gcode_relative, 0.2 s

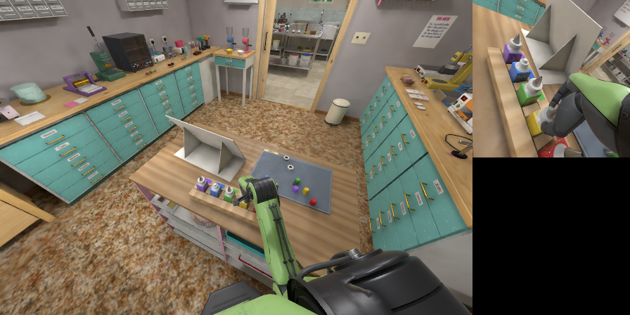R 451 -161 115, 0 0 -100, 100 -3 0, 18, tips 15 23 124, 15 69 125, 6 44 73, -10 40 66. Base. Head -17 46. Camera 127 -24 709, 66 -21 -72, -30 -95 0

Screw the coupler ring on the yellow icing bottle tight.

G91 G1 X0.0 Y0.0 Z0.0 A0.0 B0.0 C0.0 S1.5
M100 (thumb) 0.6 7.8 -1.8
M100 (index) 1.7 -7.5 -2.2
M100 (middle) 0.1 -0.1 -3.6
M100 (ring) 0.0 -0.3 -2.7
